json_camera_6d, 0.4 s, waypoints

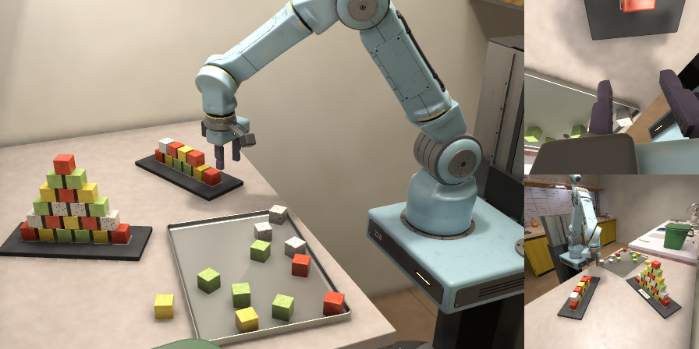R -89 -25 1315, -1 89 45, 59 -36 72, 46. Base. Camera 1543, 0 -89 -45
{"arm": {"position": [-0.089, -0.025, 1.315], "rotation": [-0.808, -0.269, 0.525, 0.589, -0.359, 0.724], "gripper": 0.046}, "base": [0.000, 0.000, 0.000]}

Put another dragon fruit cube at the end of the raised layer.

{"arm": {"position": [0.025, 0.057, 1.229], "rotation": [-0.901, -0.197, 0.386, 0.434, -0.405, 0.805], "gripper": 0.046}, "base": [0.000, 0.000, 0.000]}
